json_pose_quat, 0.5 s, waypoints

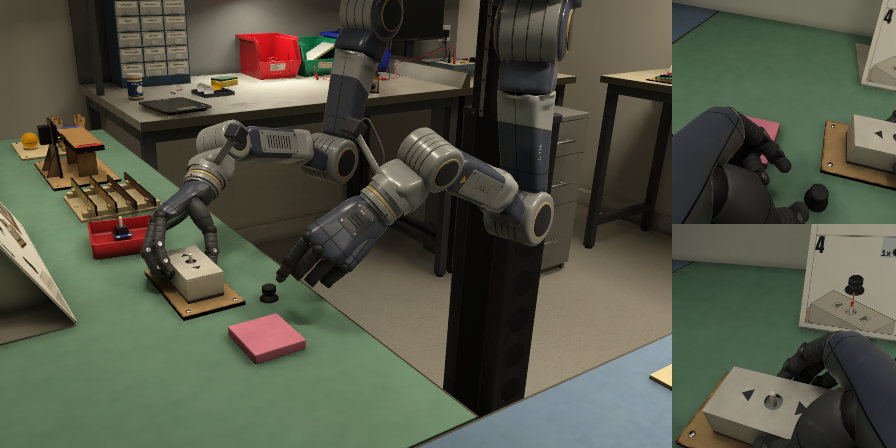R 592 71 35, 7 65 -75, 99 3 11, 48, tips 17 15 124, 21 78 125, 4 77 125, -13 76 122, -28 75 109. L 491 198 56, 33 -57 -76, -87 -50 0, 17, tips 15 -24 124, 16 -69 126, 7 -43 74, -10 -40 66, -21 -39 59. Base. Camera 884 921 435, -50 -79 -36, -84 54 1
{"right": {"position": [0.592, 0.071, 0.035], "rotation": [0.213, -0.640, -0.684, -0.278], "gripper": 0.048, "thumb": [0.017, 0.015, 0.124], "index": [0.021, 0.078, 0.125], "middle": [0.004, 0.077, 0.125], "ring": [-0.013, 0.076, 0.122], "little": [-0.028, 0.075, 0.109]}, "left": {"position": [0.491, 0.198, 0.056], "rotation": [0.175, 0.810, -0.471, 0.303], "gripper": 0.017, "thumb": [0.015, -0.024, 0.124], "index": [0.016, -0.069, 0.126], "middle": [0.007, -0.043, 0.074], "ring": [-0.010, -0.040, 0.066], "little": [-0.021, -0.039, 0.059]}, "base": [0.000, 0.000, 0.000]}

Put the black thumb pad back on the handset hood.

{"right": {"position": [0.592, 0.071, 0.036], "rotation": [0.211, -0.644, -0.681, -0.279], "gripper": 0.034, "thumb": [0.017, 0.020, 0.124], "index": [0.021, 0.076, 0.125]}, "left": {"position": [0.497, 0.189, 0.045], "index": [0.015, -0.068, 0.126], "ring": [-0.010, -0.041, 0.066]}}
